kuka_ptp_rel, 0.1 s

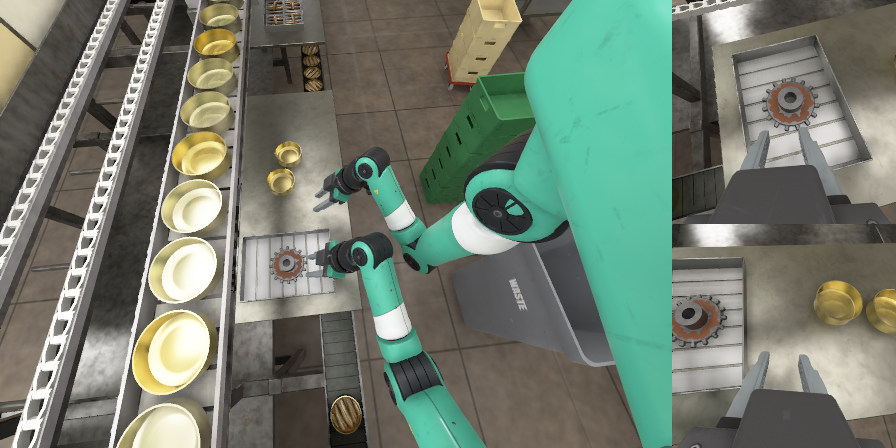R joints 48 -5 130 -155 99 141, 281 -363 1048, 56 0 -83, 0 -100 0, 37. L joints -69 26 86 148 97 -120, 281 -167 1048, 56 0 -83, 0 -100 0, 37. Torso joints 452. Base. Camera 204 -56 1663, 3 -36 -93, -100 -7 0

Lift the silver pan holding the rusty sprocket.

R: PTP_REL {A1 -0.05, A2 0.09, A3 -0.06, A4 -0.01, A5 -0.01, A6 0.04}
L: PTP_REL {A1 0.05, A2 0.07, A3 -0.09, A4 0.00, A5 -0.06, A6 -0.02}
SET_base({forward 5.3, left 4.7, turn_left 1.81})
